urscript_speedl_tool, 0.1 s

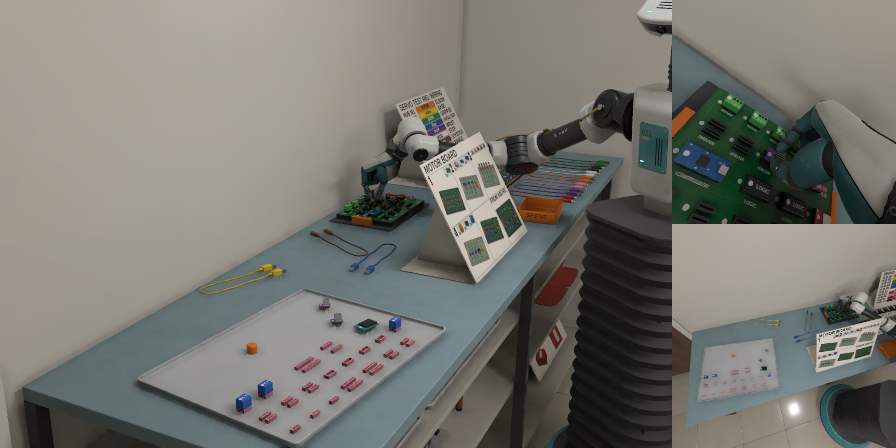R 108 666 2276, -3 100 1, -87 -3 48, 2, tips 15 35 124, 16 57 125, 7 45 63, -10 43 56, -22 42 51. Base. Camera 722, 0 31 95, 100 0 0

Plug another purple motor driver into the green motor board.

speedl(in_tool([-0.001, -0.008, 0.005, 0.00, 0.00, 0.00]), a=5)
rq_move(255)
set_thumb([0.000, 0.000, 0.000])
set_index([0.000, 0.000, 0.000])
set_middle([0.000, 0.000, 0.000])
set_ring([0.000, 0.000, 0.000])
set_little([0.000, 0.000, 0.000])
set_base([0.000, 0.000, 0.00])
